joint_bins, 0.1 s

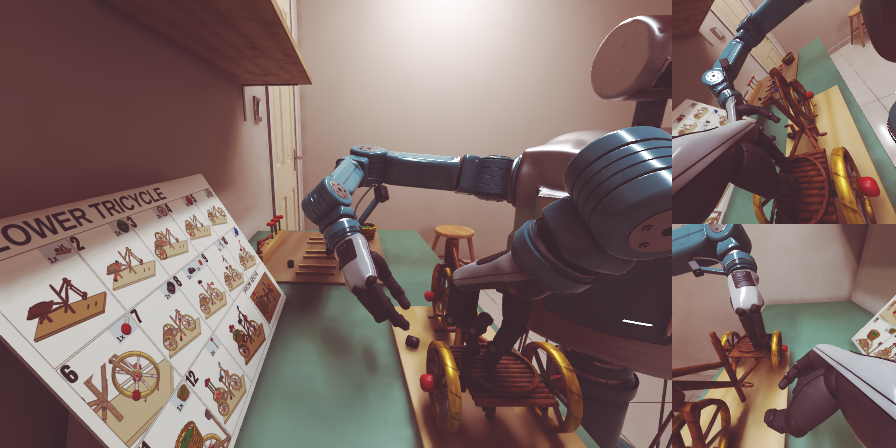R joints 121 62 -111 93 140 -50 -2, 552 -213 874, -40 55 -73, 87 48 -11, 19, tips 15 23 124, 16 70 126, 6 44 74. L joints 110 -4 -81 44 117 -79 -60, 588 -86 891, 0 -1 -100, 29 96 -1, 0, tips 15 -37 125, 16 -58 126, 6 -44 74. Torso joints 137. Base. Camera 923 10 1121, -69 -67 -25, -69 72 -1

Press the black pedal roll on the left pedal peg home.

129 139 125 140 120 142 138 52 128 128 128 128 128 128 128 128 128 128 128 128 128 128 128 128 1 128 128 128 128 128 128 128 128 128 128 128 128 128
